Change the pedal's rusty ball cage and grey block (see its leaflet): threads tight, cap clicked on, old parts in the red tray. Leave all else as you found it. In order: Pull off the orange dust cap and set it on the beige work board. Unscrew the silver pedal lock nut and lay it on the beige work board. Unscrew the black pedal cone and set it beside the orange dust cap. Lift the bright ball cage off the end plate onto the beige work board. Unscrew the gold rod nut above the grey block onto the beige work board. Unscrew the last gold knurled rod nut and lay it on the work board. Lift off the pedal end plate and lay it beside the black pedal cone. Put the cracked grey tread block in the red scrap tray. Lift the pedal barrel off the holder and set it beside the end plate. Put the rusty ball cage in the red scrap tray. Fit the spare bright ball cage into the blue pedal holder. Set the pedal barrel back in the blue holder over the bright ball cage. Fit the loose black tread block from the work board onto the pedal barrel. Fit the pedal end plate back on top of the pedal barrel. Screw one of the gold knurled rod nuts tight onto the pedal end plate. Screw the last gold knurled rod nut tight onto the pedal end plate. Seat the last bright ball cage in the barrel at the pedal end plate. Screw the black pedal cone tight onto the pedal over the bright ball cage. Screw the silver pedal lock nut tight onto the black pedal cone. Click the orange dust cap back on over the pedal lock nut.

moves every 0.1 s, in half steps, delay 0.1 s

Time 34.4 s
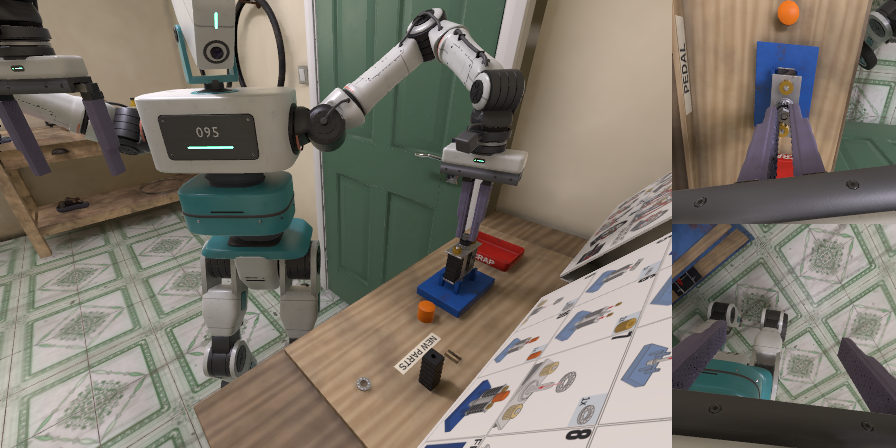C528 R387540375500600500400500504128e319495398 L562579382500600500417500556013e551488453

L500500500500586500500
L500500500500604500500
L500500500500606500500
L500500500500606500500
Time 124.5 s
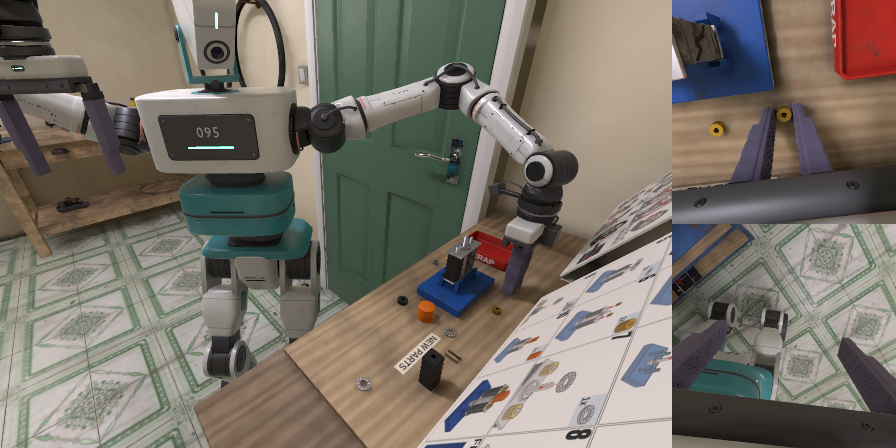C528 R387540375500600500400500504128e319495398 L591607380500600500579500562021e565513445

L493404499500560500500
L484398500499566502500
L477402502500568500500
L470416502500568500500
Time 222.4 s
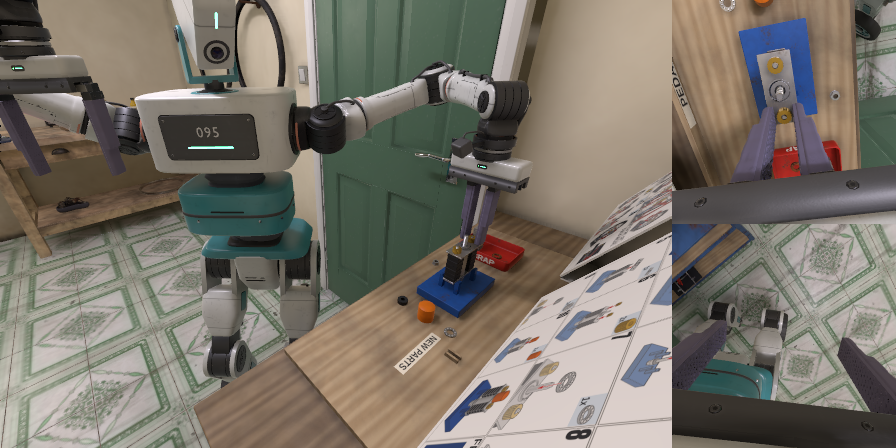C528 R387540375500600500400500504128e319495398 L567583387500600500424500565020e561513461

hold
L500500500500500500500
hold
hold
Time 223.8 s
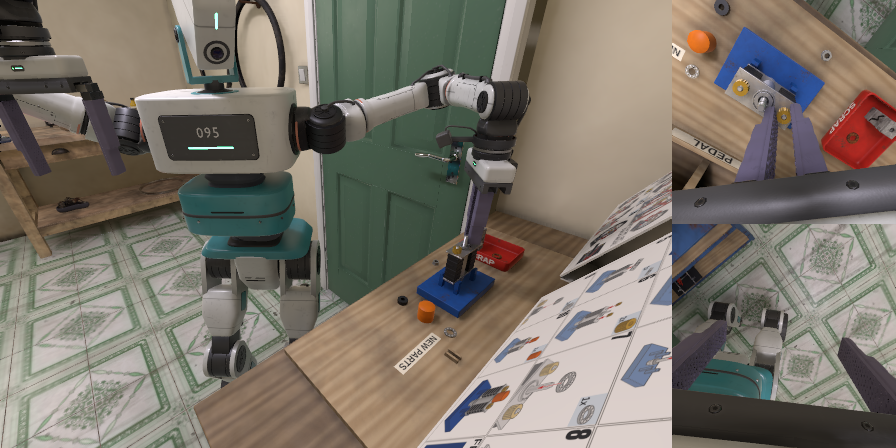C528 R387540375500600500400500504128e319495398 L567583387500600500532500595016e562518462

L500500500500612500500
L500500500500612500500
L500500500500610500500
L500500500500610500500
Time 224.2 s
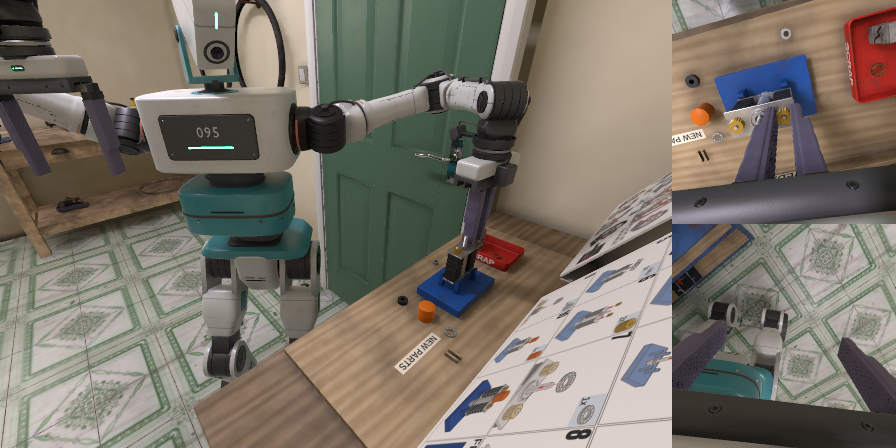C528 R387540375500600500400500504128e319495398 L567583387500600500592500540016e562520462

L500500500500610500500e504516495
L500500500500610500500
L500500500500612500500
L500500500500612500500
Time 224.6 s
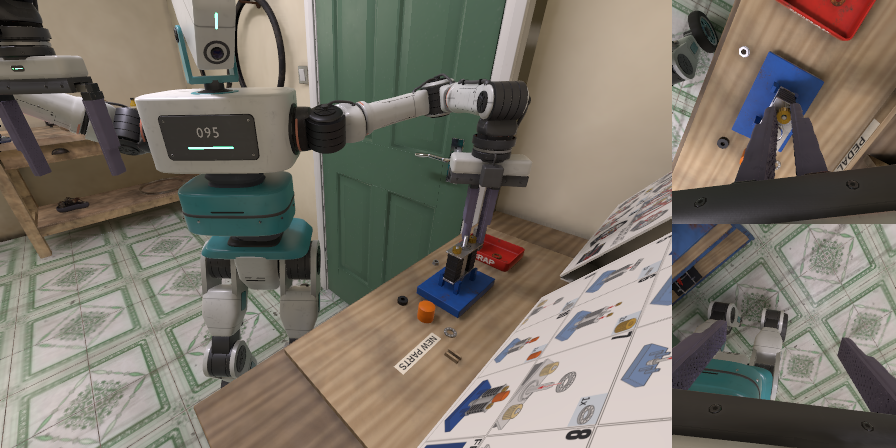C528 R387540375500600500400500504128e319495398 L567583387500600500591500459016e563522462

L500500500500610500500
L500500500500610500500e503512497
L500500500500610500500
L500500500500610500500
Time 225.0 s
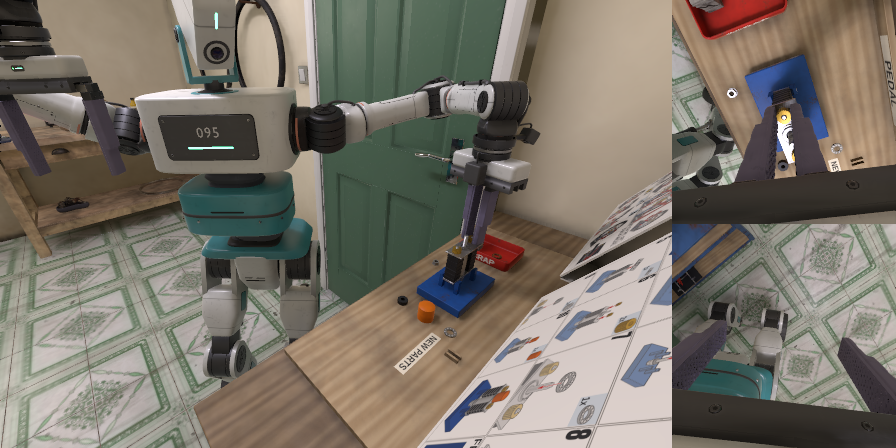C528 R387540375500600500400500504128e319495398 L567583387500600500531500405016e563524461

L500500500500610500500
L500498500500610500500e503512497
L500498500500612500500
L500498500500604500510
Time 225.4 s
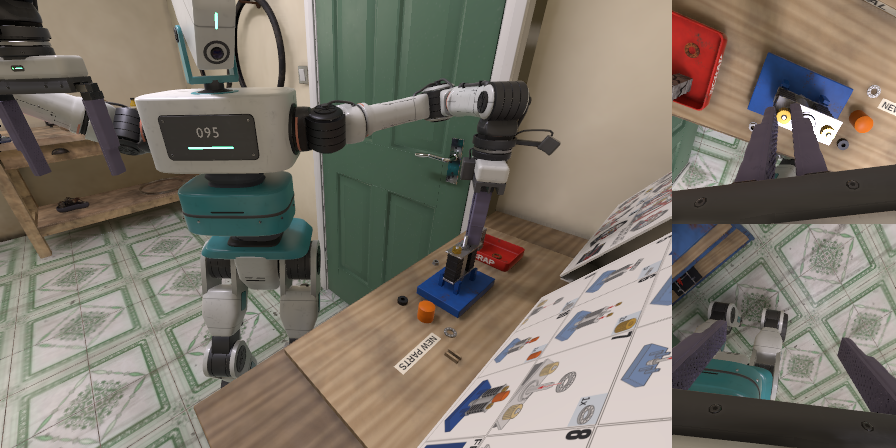C528 R387540375500600500400500504128e319495398 L567583387500600500450500413016e564526461

L500498500500562500505
L498498499500510500500
L500498500500452500500
L500500500500410500500
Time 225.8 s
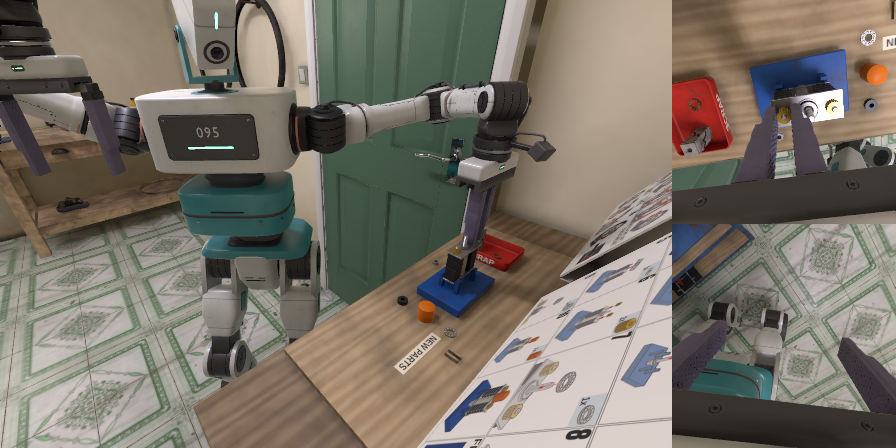C528 R387540375500600500400500504128e319495398 L567583387500600500426500432021e564526461

L500500500500392500500e499498504
L500500500500390500500
L500500500500390500500
L500500500500390500500
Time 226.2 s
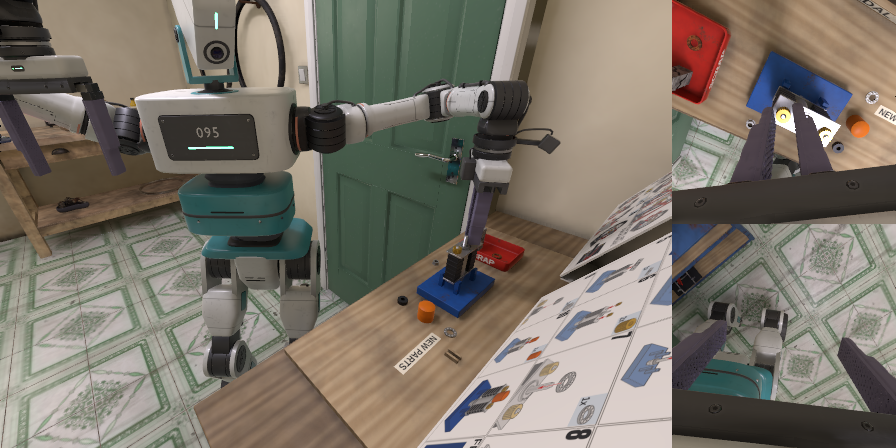C528 R387540375500600500400500504128e319495398 L567583387500600500497500400021e563524461

L500500500500390500500e499496502
L500500500500390500500
L500500500500388500500
L500500500500388500500
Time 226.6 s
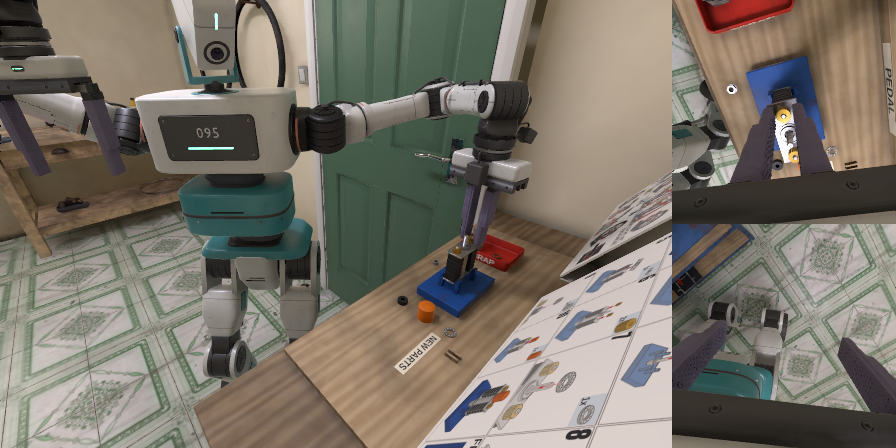C528 R387540375500600500400500504128e319495398 L567583387500600500572500430021e563522461

L500500500500390500500e500498500
L500500500500390500500
L500500500500390500500
L500500500500390500500
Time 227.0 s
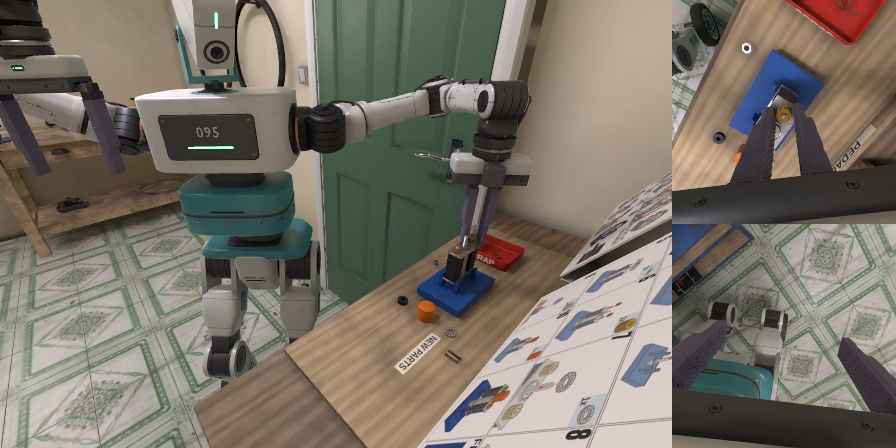C528 R387540375500600500400500504128e319495398 L567583387500600500600500507021e563521462

L500500500500390500500
L500500500500390500500e498492499
L500500500500390500500
L498500499500390500500
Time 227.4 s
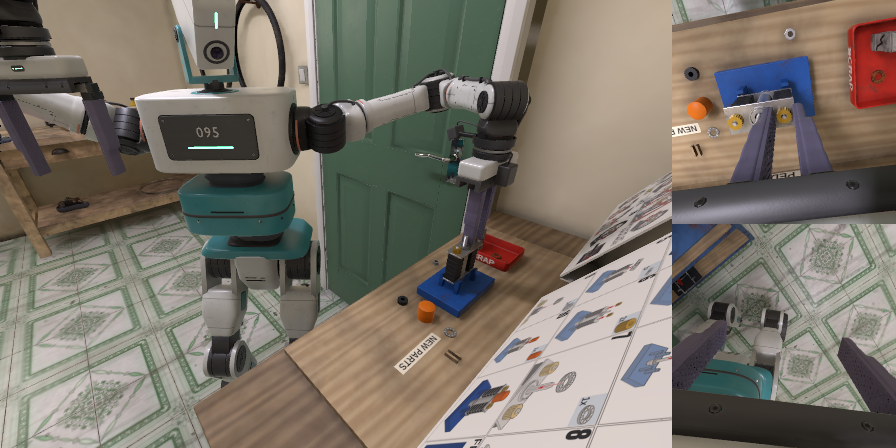C528 R387540375500600500400500504128e319495398 L567583387500600500562500578021e562518461

L500500500500388500500e498492499
L500500500499388502500
L500500500499390502500
L500500500500390500500
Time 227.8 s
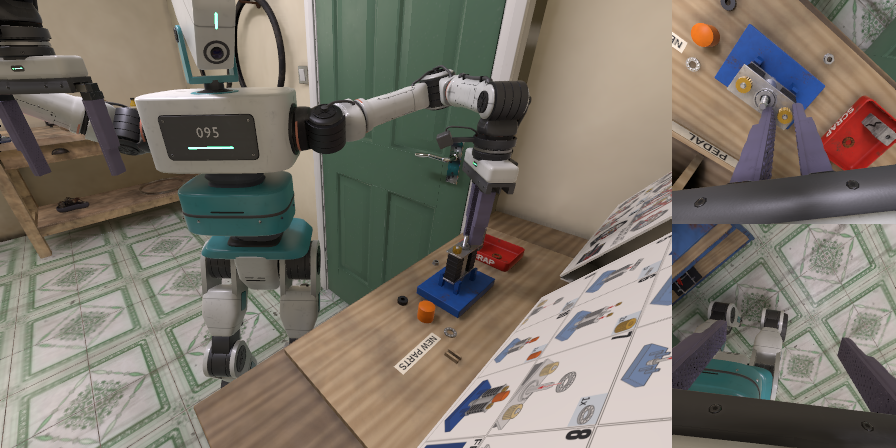C528 R387540375500600500400500504128e319495398 L567583387500600500484500599021e561516462

L500500500500390500500e497490500
L500500500500398500479
L500500500500438500500
L500500500500490500500
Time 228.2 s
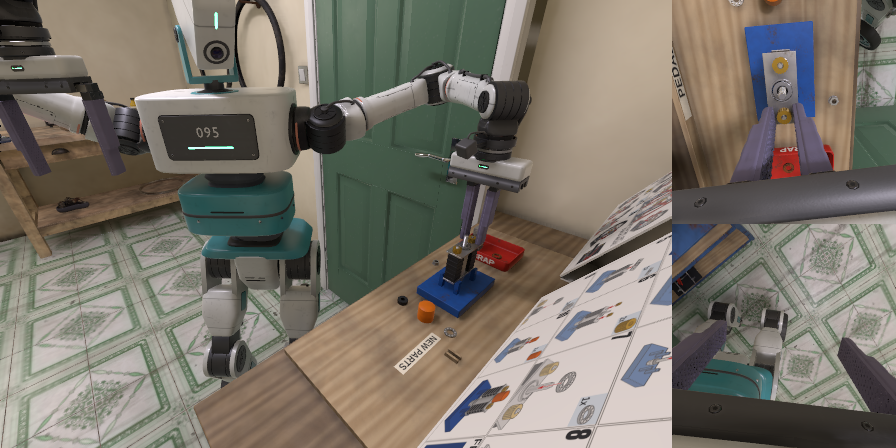C528 R387540375500600500400500504128e319495398 L567583387500600500420500560021e561514461

L500500500500546500500
L500500500500588500500
L500500500500608500500
L500500500500612500500e504518501
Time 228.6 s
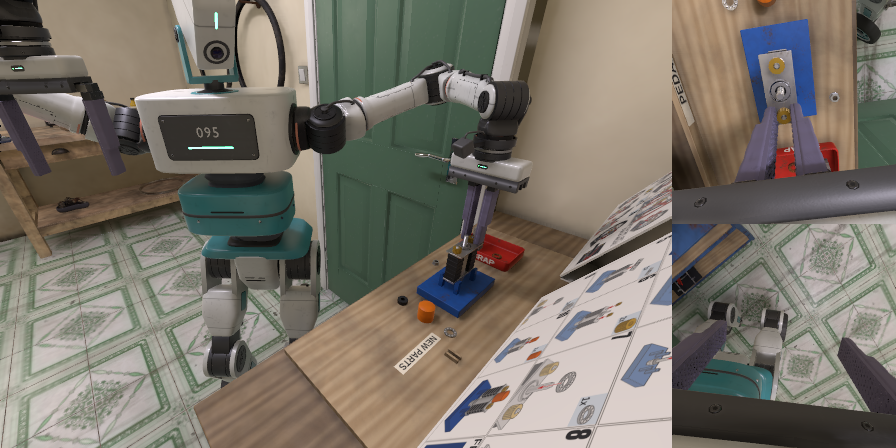C528 R387540375500600500400500504128e319495398 L567583387500600500451500587015e561515461

L500500500500610500500
L500500500500610500500
L501500498500610500500
L501500498500610500500
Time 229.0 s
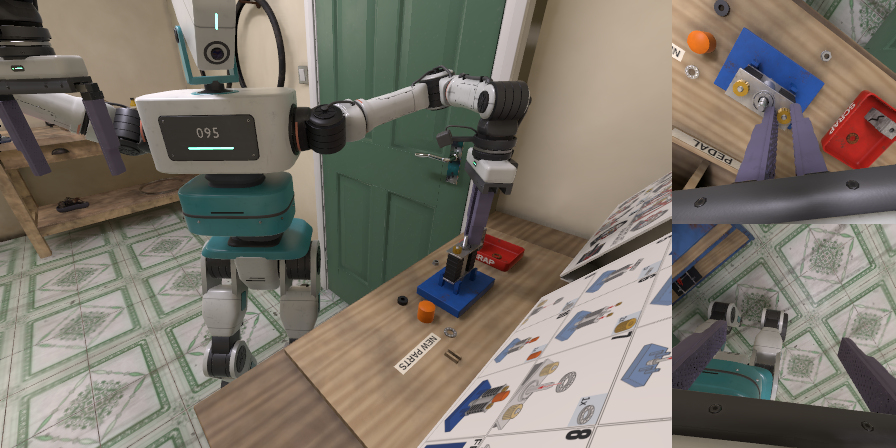C528 R387540375500600500400500504128e319495398 L567583387500600501532500595015e562518461

L500500500497610500500e502516504
L500500500497612500500
L500500497500612500500
L498500499500610500500
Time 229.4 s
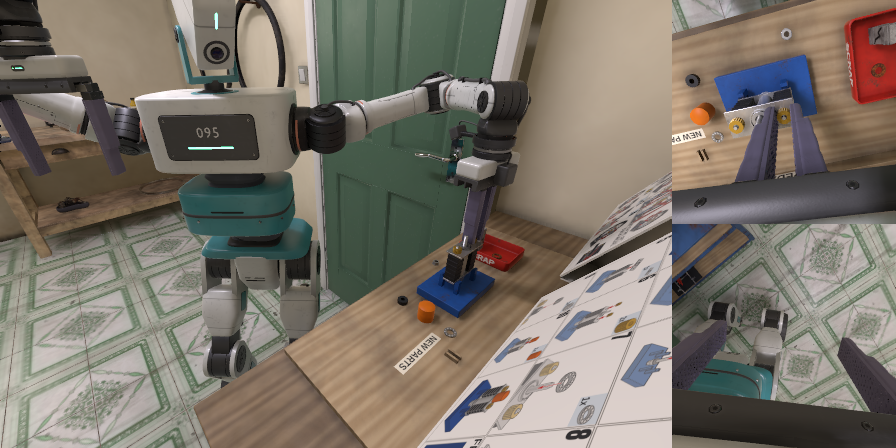C528 R387540375500600500400500504128e319495398 L567583387500600500592500539015e563520461

L498500499500610500500
L500500500500610500500e503514500
L500500500500612500500
L500500500500612500500
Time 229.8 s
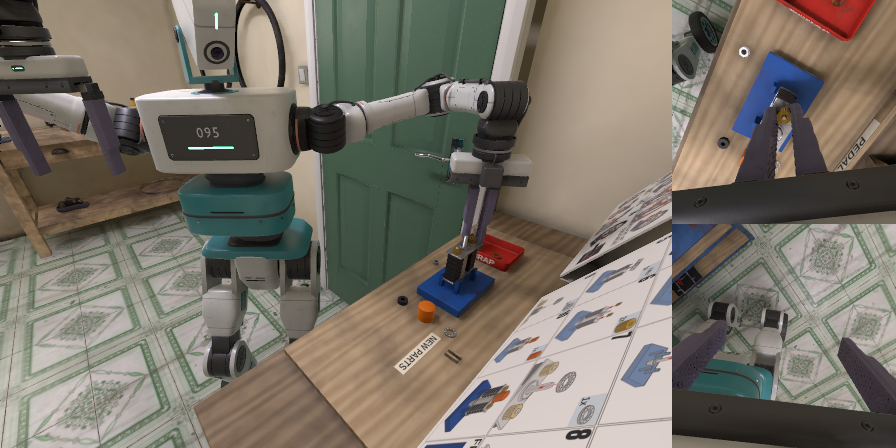C528 R387540375500600500400500504128e319495398 L567583387500600500591500459015e563523461

L500500500500610500500
L500500500500610500500
L500500500500610500500e503512497
L500500500500610500500
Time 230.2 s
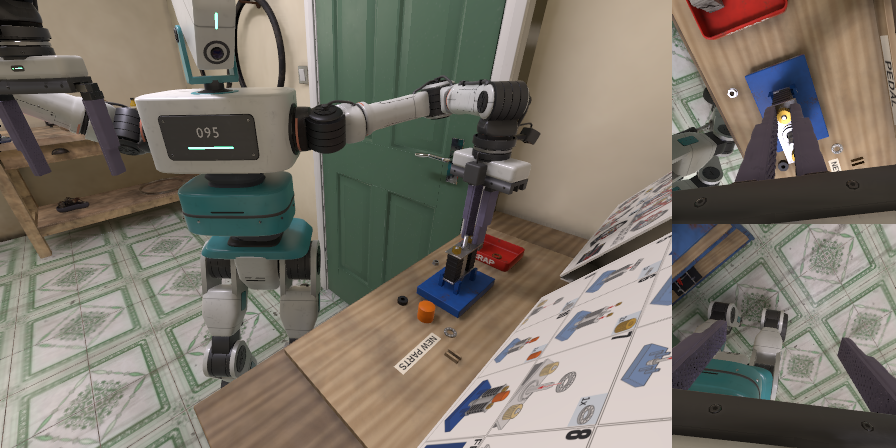C528 R387540375500600500400500504128e319495398 L567583387500600500531500405015e563524461

L500500500500610500500
L500500500499612502500
L500500500500612500500e502512501
L500498500500602500510
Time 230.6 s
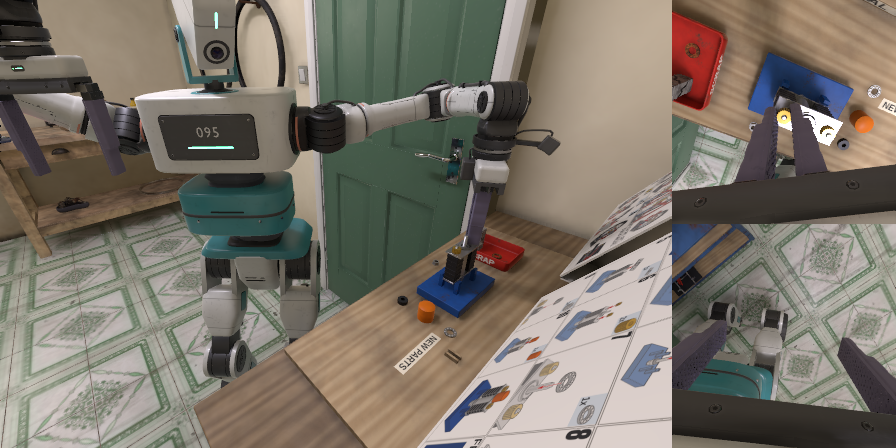C528 R387540375500600500400500504128e319495398 L567583387500600500450500413015e564526461

L500498500500560500505
hold
hold
hold
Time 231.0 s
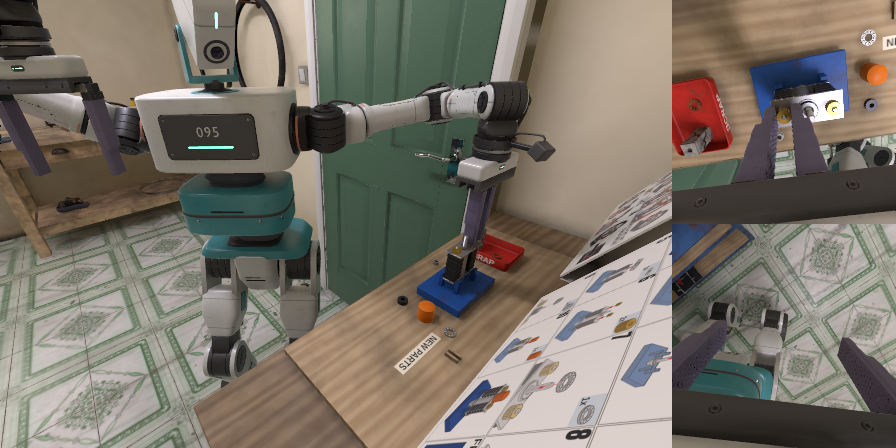C528 R387540375500600500400500504128e319495398 L567583387500600500422500438020e564526461

hold
hold
hold
L500500500500452500500
L500500500500406500500
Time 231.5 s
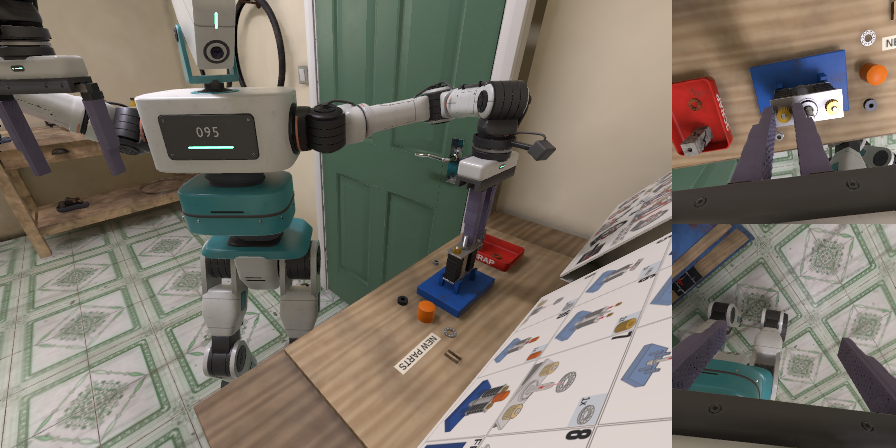C528 R387540375500600500400500504128e319495398 L567583387500600500432500427020e564526461

L498500499500392500500e500498500
L498500499500390500500
L500500500500390500500
L502500501500390500500
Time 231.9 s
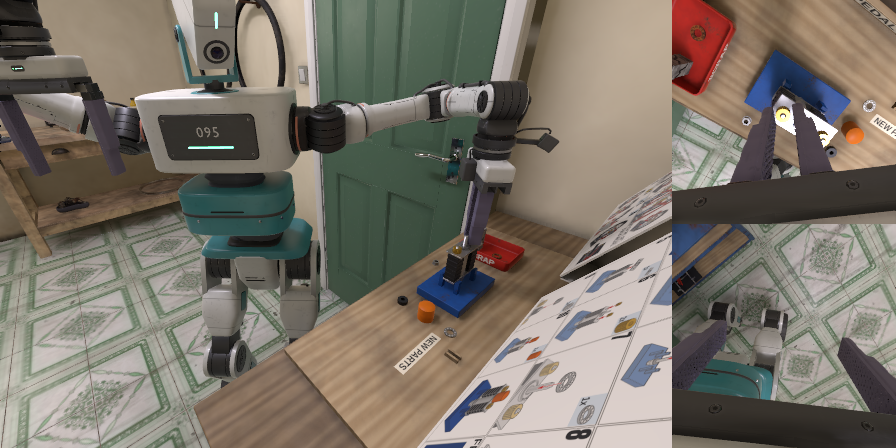C528 R387540375500600500400500504128e319495398 L567583387500600500507500400020e563525461

L500500500500388500500
L500500500500388500500e500496497
L500500500500390500500
L500500500500390500500
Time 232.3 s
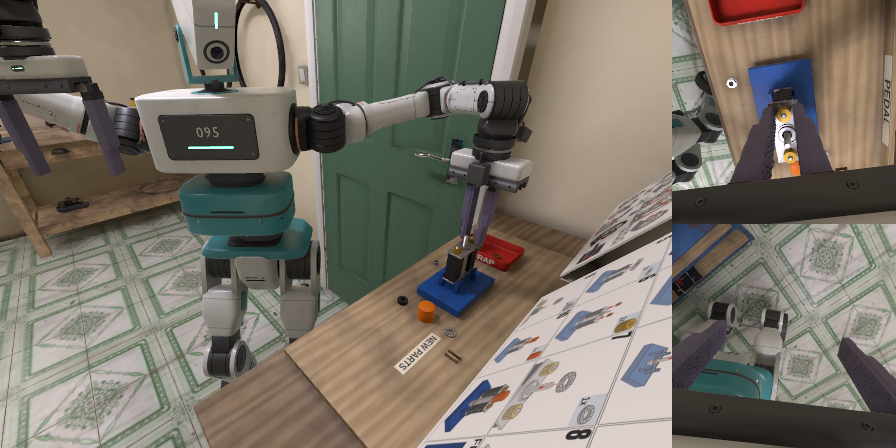C528 R387540375500600500400500504128e319495398 L567583387500600500579500439020e563523461

L500500500500390500500
L500500500500390500500e499496502
L500500500500390500500
L500500500500390500500
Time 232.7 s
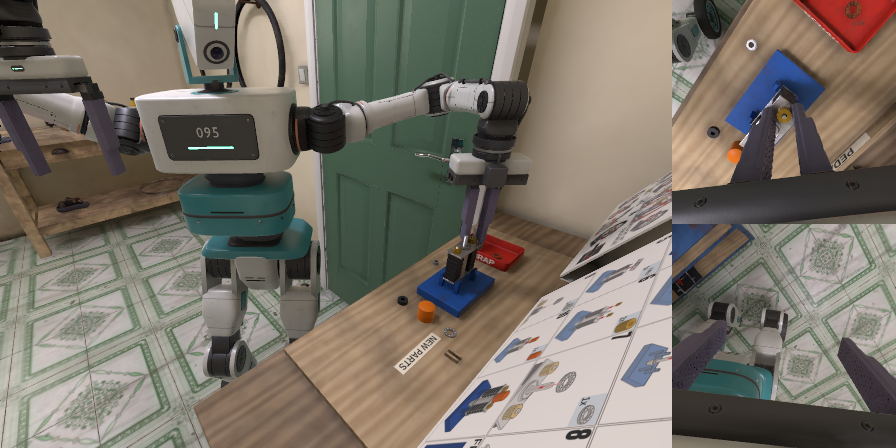C528 R387540375500600500400500504128e319495398 L567583387500600500599500517020e563521461

L500500500500390500500
L500500500500390500500e499494502
L500500500500388500500
L500500500500390500500
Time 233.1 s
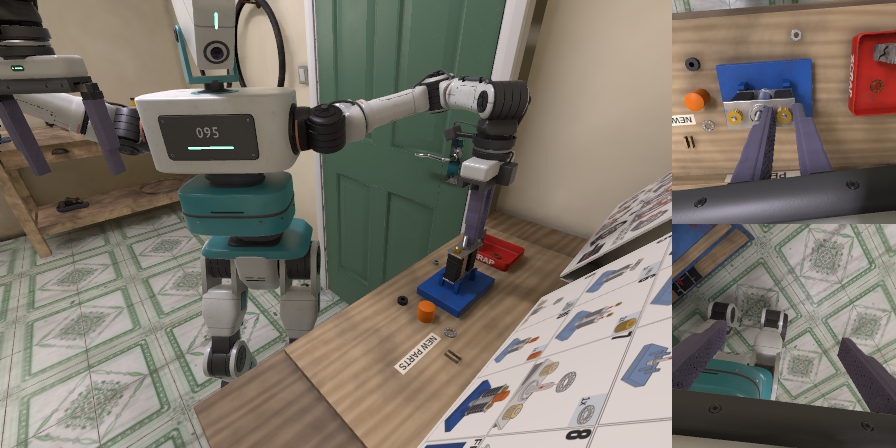C528 R387540375500600500400500504128e319495398 L567583387500600500554500584020e562519461

L500500500500390500500
L500500500500390500500
L500500500500388500500e497492503
L500500500498388499500
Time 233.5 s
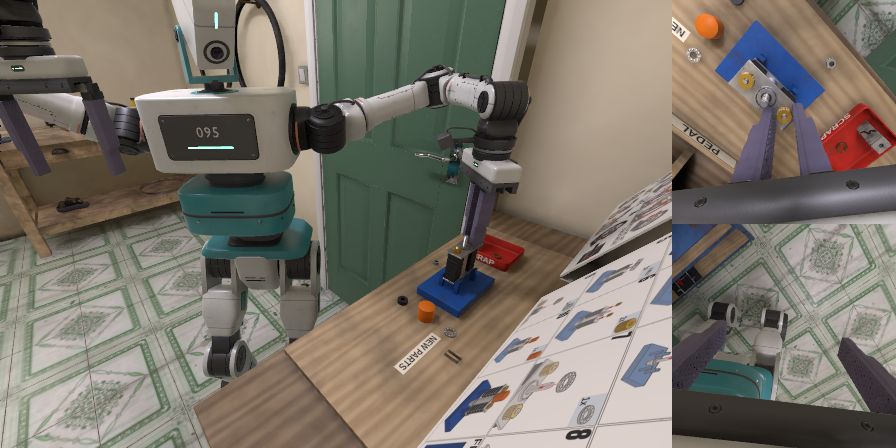C528 R387540375500600500400500504128e319495398 L567583387500600500474500596020e562516461

L500500500500390500500
L500500500499398502480
L500500500500438500500
L500500500500490500500
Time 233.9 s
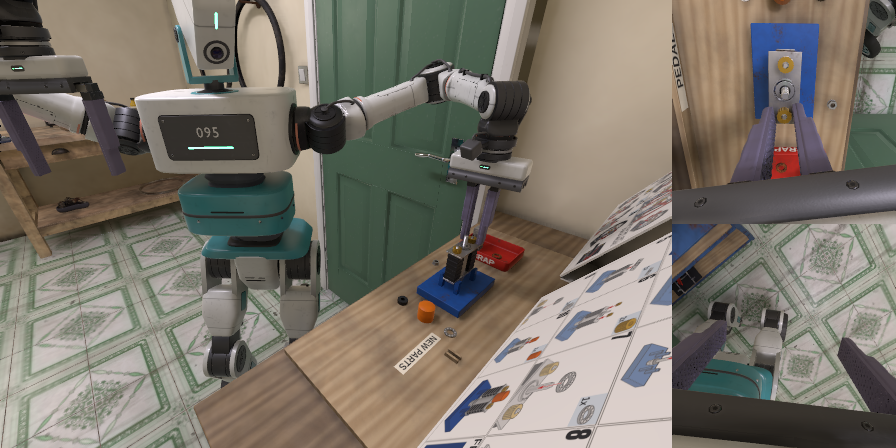C528 R387540375500600500400500504128e319495398 L567583387500600500419500558020e561513461

L498500499500546500500e503512503
L500500500500584500500
L500500500500602500500
L500500500500604500500
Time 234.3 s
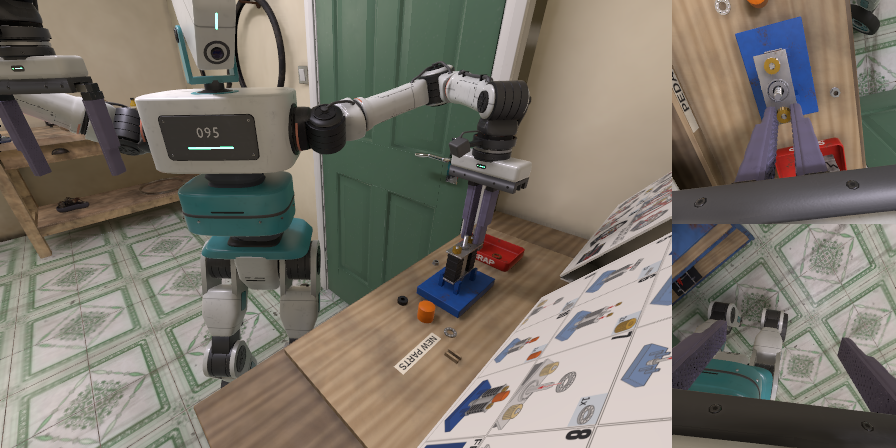C528 R387540375500600500400500504128e319495398 L567583387500600500458500591015e561515461

L500500500499604502500e504516498
L500500500499604502500
L500500500500604500500
L498500499500604500500
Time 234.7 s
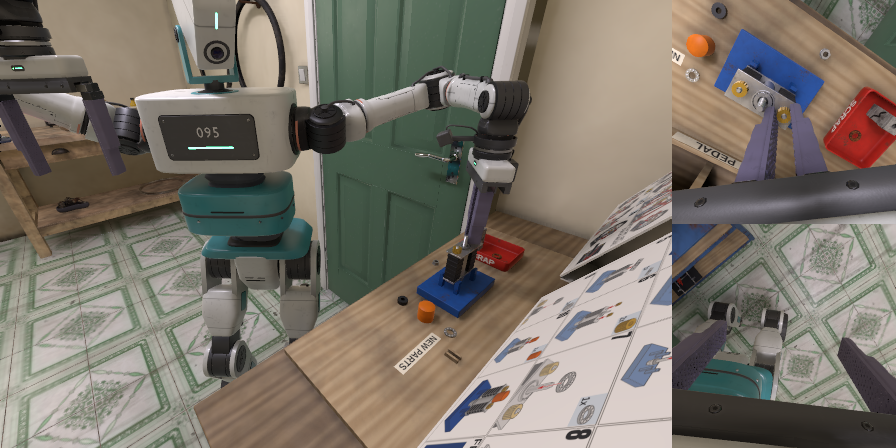C528 R387540375500600500400500504128e319495398 L567583387500600500535500594015e562518462

L500500500500604500500
L500500500500604500500e503516503
L500500500500604500500
L500500500500606500500
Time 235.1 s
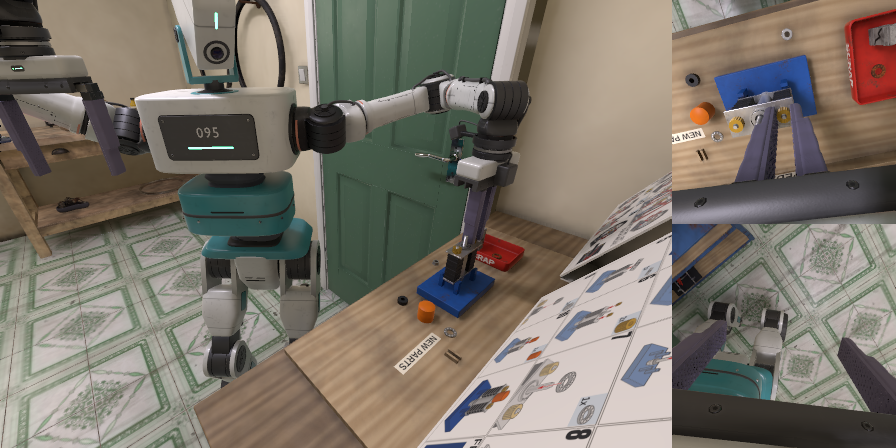C528 R387540375500600500400500504128e319495398 L567583387500600500591500542015e563521461

L500500500500606500500
L500500500500604500500
L500500500500604500500e503514500
L500500500500604500500
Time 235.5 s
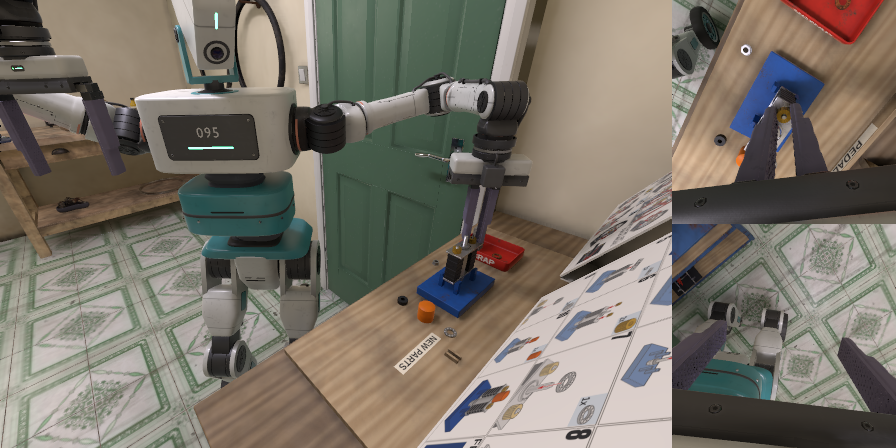C528 R387540375500600500400500504128e319495398 L567583387500600500594500465015e563522461

L498500499500604500500
L500500500500604500500
L500500500500604500500
L500500500500604500500e502512501
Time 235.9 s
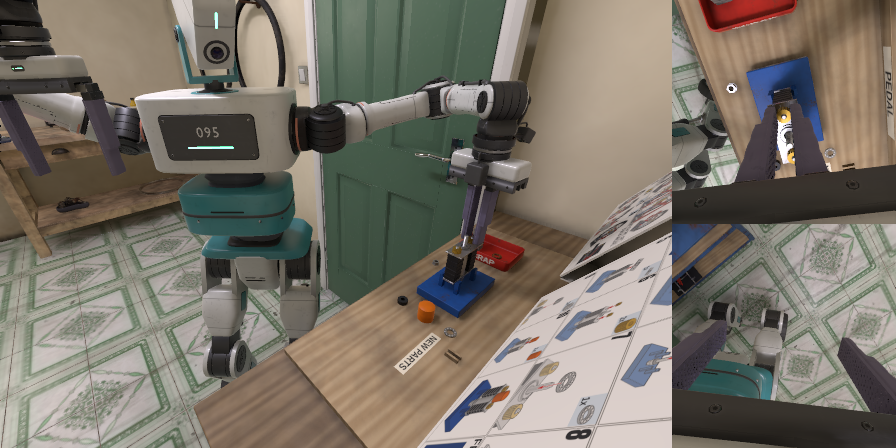C528 R387540375500600500400500504128e319495398 L567583387500600500541500409015e563523461

L500500500500604500500
L500500500500606500500
L500500500500606500500
L500500500500598500500
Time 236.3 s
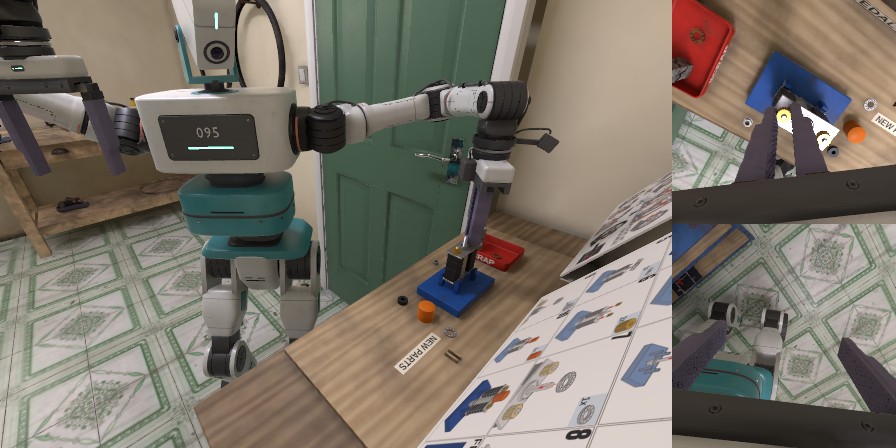C528 R387540375500600500400500504128e319495398 L567583387500600500465500406016e563525461

L500500500500562500500
L500500500500524500500e501506498
hold
hold
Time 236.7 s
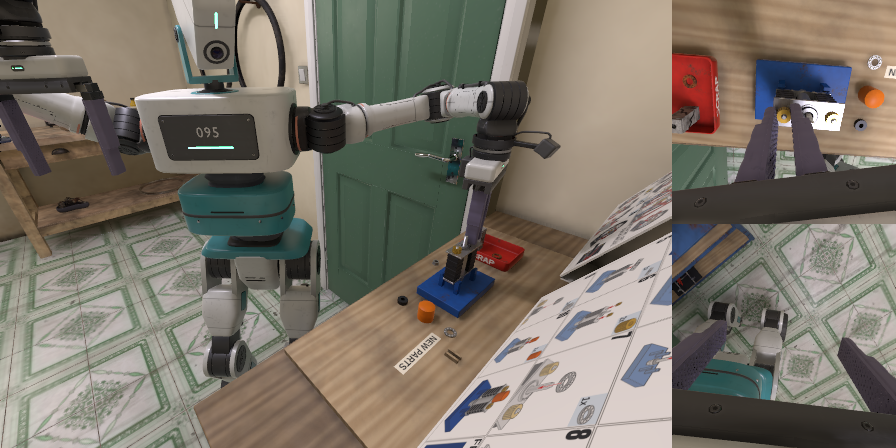C528 R387540375500600500400500504128e319495398 L567583387500600500441500419015e564526461

L500500500500526500500
L500500500500552500500
L500500500500562500500
L500500500500560500500
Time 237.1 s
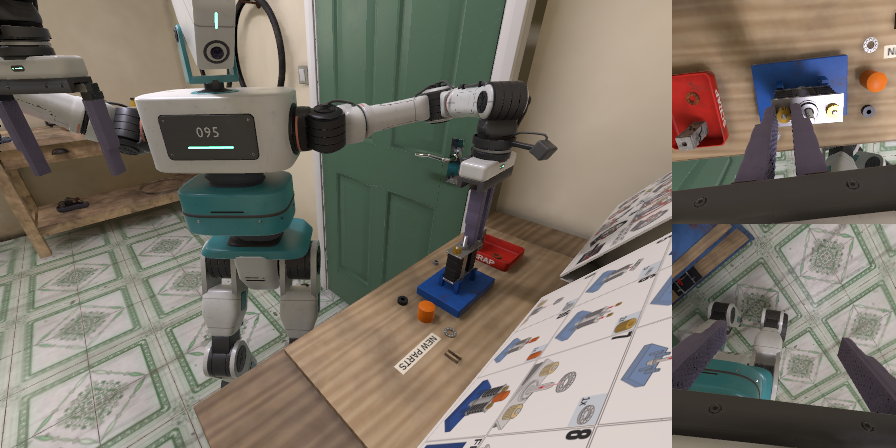C528 R387540375500600500400500504128e319495398 L567583387500600500419500441016e564526461

L500500500500538500500
hold
hold
L500500500500500500510
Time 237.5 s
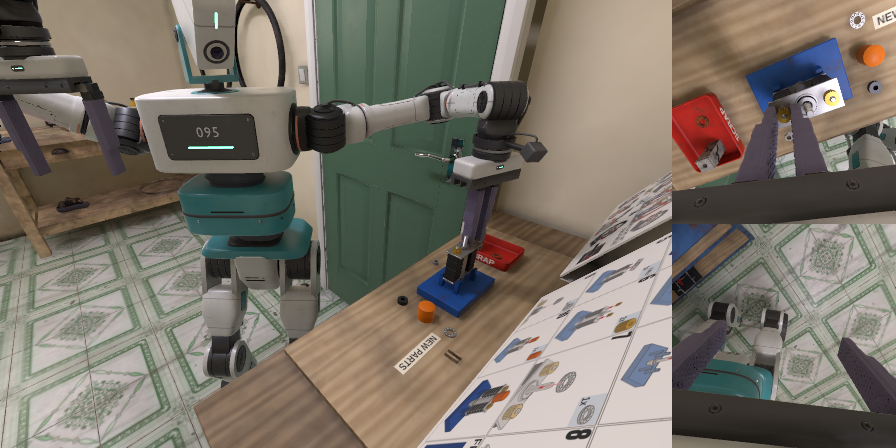C528 R387540375500600500400500504128e319495398 L567583387500600500411500455015e564526461

L500500500500500500505
hold
hold
hold
hold
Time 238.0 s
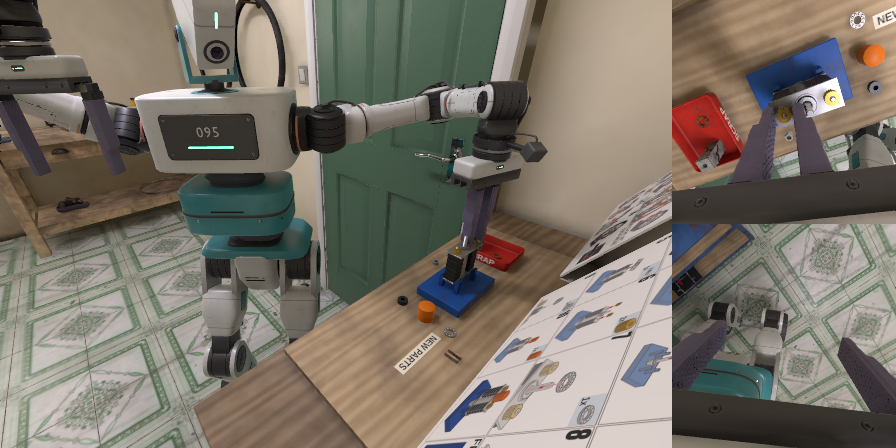C528 R387540375500600500400500504128e319495398 L567583387500600500411500455020e564526461

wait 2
L500472500e503510493
L497448497500496500509e505504484
L491446485500482500500e506486477
L484460469502466501500e509474461
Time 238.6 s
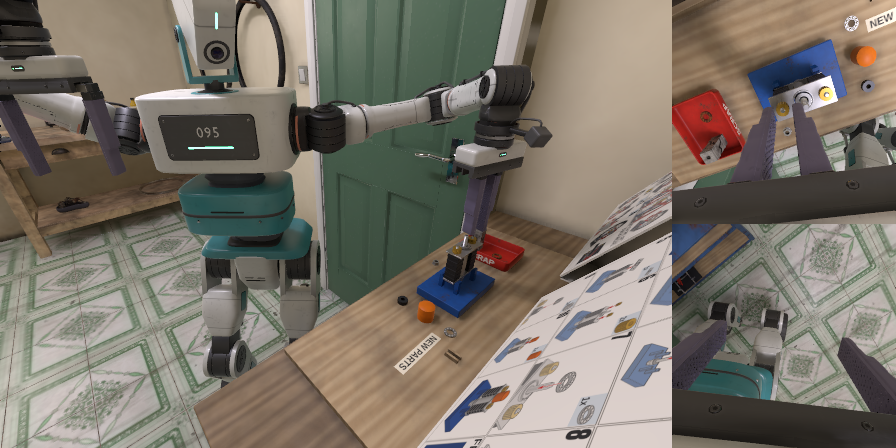C528 R387540375500600500400500504128e319495398 L566575385500600500414500450022e564526459

L470482439502458501500e515482437
L459506418500458500500e520508415
L457534413500458500500
L461554422500458500500
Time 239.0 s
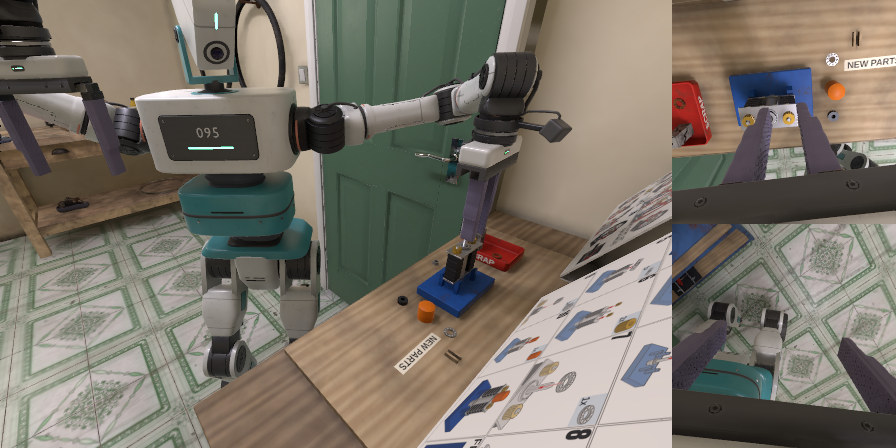C528 R387540375500600500400500504128e319495398 L559576370500600500434500425029e568526442

L466574434498458499500
L471588443498458499500
L473596450498458499500
L477596455497458500500
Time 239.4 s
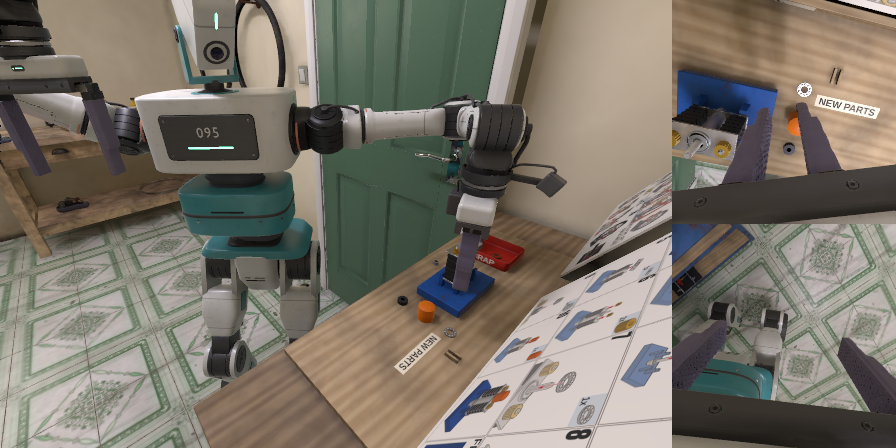C528 R387540375500600500400500504128e319495398 L552594357500600501460501408029e569533429

L485582467497460500500
L494562482500464500500
L496534492500478500500
L498512499
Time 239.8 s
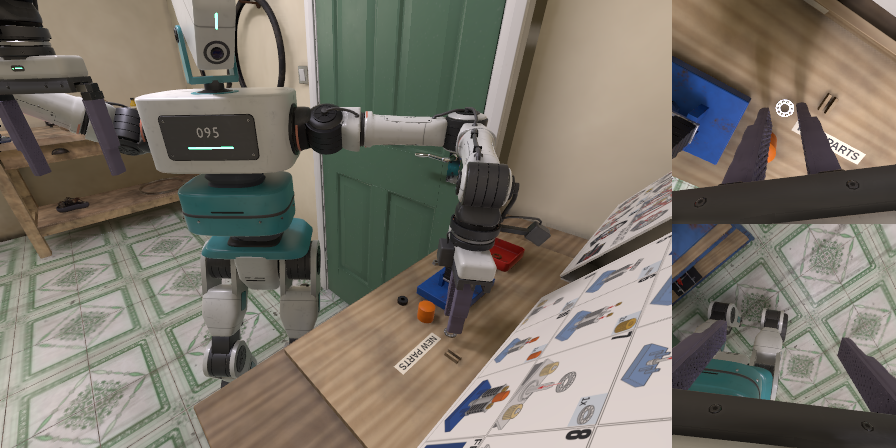C528 R387540375500600500400500504128e319495398 L550608352500600501484501401029e568537424

hold
hold
L500510500
L500520500
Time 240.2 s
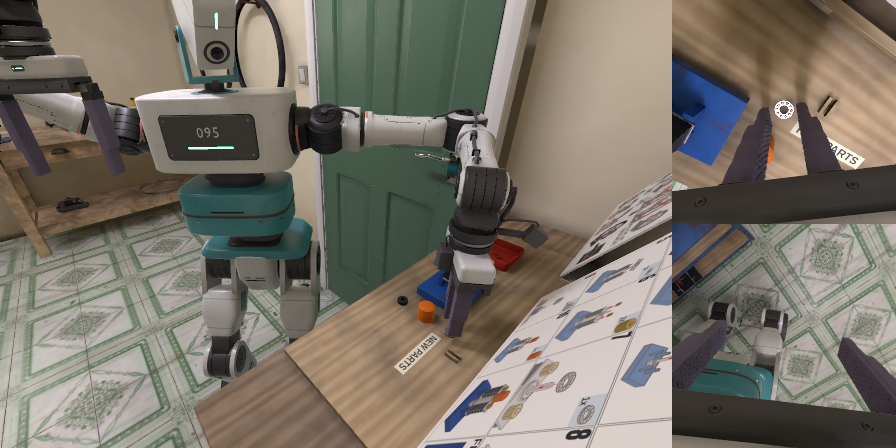C528 R387540375500600500400500504128e319495398 L550609352500600500485500401029e568536424

L500522500
L500518500
L500510500
hold
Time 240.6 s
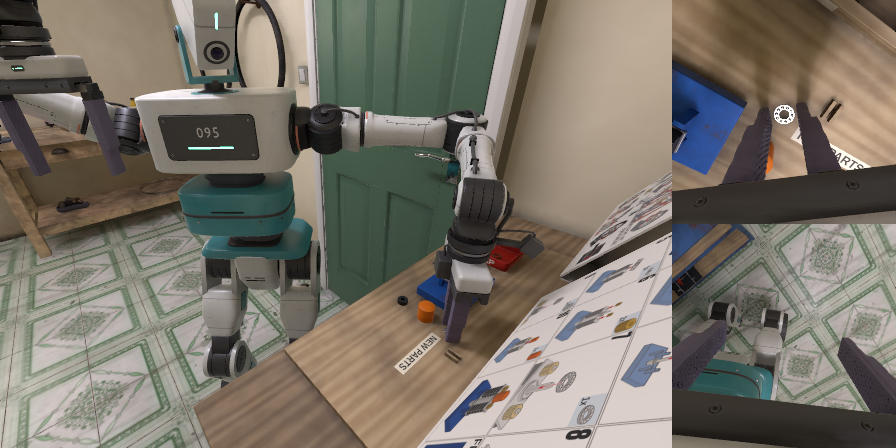C528 R387540375500600500400500504128e319495398 L549613352500600500484500401029e568537424

hold
L500500500500500500470
hold
hold
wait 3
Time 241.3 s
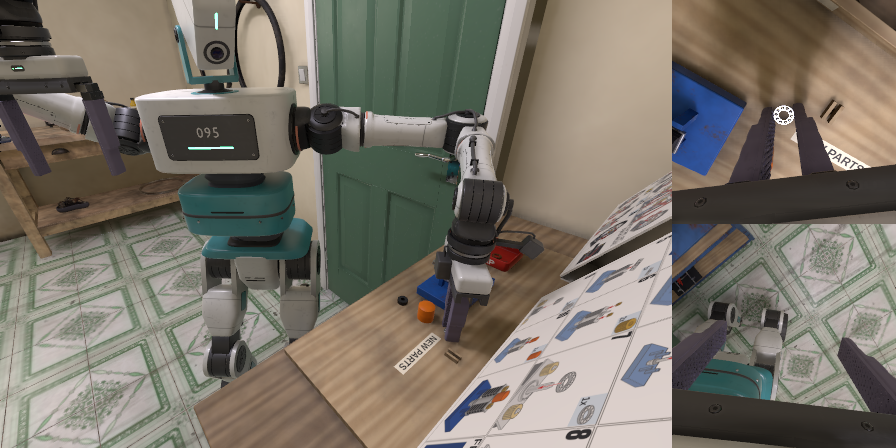C528 R387540375500600500400500504128e319495398 L549613352500600500484500401021e568537424

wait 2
L502476501500494500500
L504450508500486500500
L509428520500476500500
L514416534500468500500
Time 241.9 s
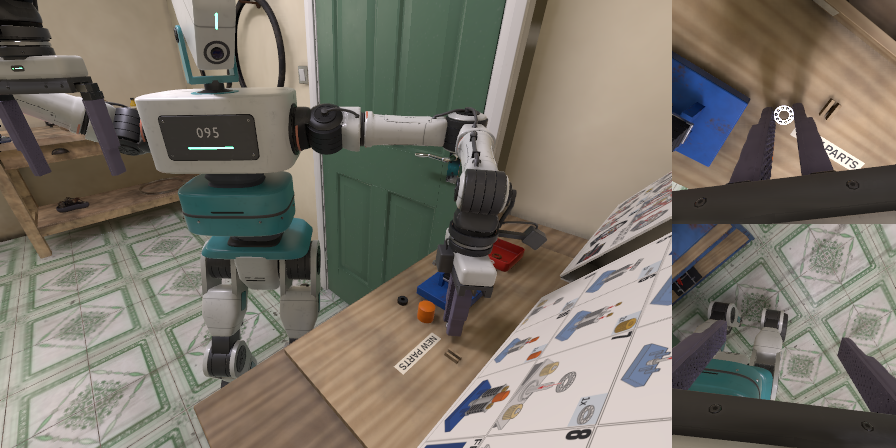C528 R387540375500600500400500504128e319495398 L550606353500600500492500400021e569534427

L517412545500464500500
L519414549500462500500
L519414549502464501500
L521416550502464501500e497486539
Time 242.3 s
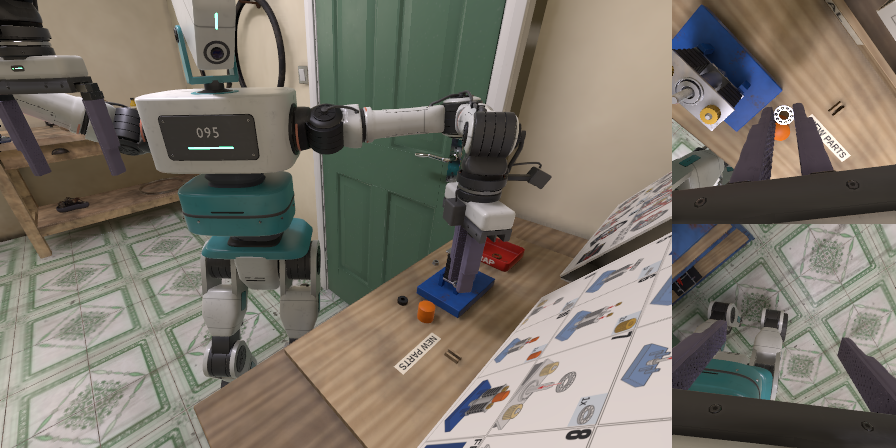C528 R387540375500600500400500504128e319495398 L554586363500600499519499402021e568527438

L521418550502464501500e496486540
L521422553502464501500e494484539
L521436556502464501500e489472545
L521454553500464500500e483458553
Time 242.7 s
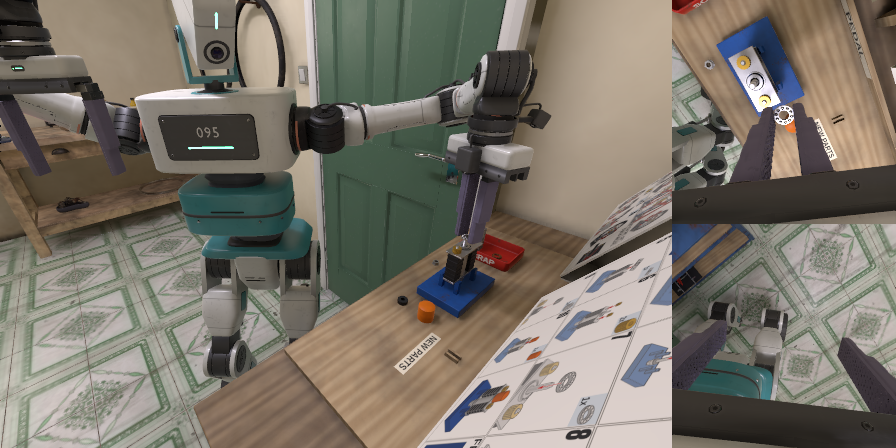C528 R387540375500600500400500504128e319495398 L559569374500600499545499411021e567523448

L517482539501466498500e481454546
L510504523500470500500
L504510511502482501500
hold
